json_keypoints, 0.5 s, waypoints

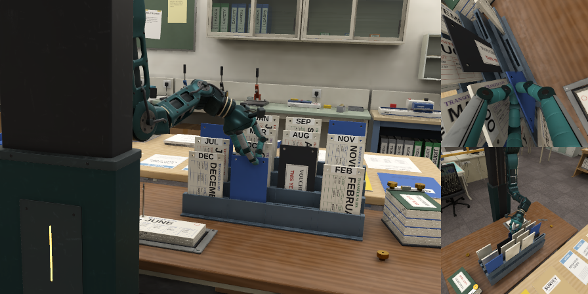R 421 -255 188, 7 -45 -89, -47 77 -43, 0, tips 0 -6 152, 9 5 152, -6 3 151. Base. Camera -815 -430 461, 96 21 -19, 23 -97 4
{"arm": {"points": [413.0, -200.1, 294.8, 426.0, -262.2, 192.4, 416.5, -246.8, 183.8], "thumb": [0.0, -6.0, 151.6], "index": [9.2, 5.3, 151.9], "middle": [-5.6, 3.3, 151.3]}, "base": [0.0, 0.0, 0.000]}

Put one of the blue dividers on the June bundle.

{"arm": {"points": [406.9, -182.1, 383.2, 424.3, -257.7, 289.1, 401.3, -226.3, 269.7], "thumb": [0.0, 15.6, 136.9], "index": [-19.2, -11.0, 129.2], "middle": [20.1, -12.0, 128.8]}, "base": [-0.1, 0.0, 0.000]}
